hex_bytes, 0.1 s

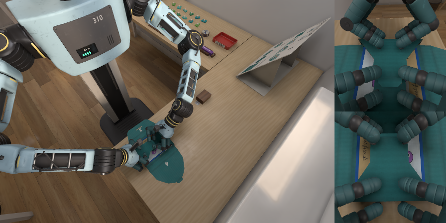R -114 678 165, 37 88 30, 63 0 -78, 18, tips 19 -18 109, 19 17 109, -19 17 109, -19 -17 109. L -67 667 204, -59 64 -49, -64 0 77, 18, tips 19 17 109, 19 -17 109, -19 -17 110, -19 17 110. Base. Camera 694, 0 87 49, 100 0 0

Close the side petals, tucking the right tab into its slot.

800800800800800800D4C800800800800800800800800800800800800800800800800800800D4F800800800800800800800800800800800800800800800
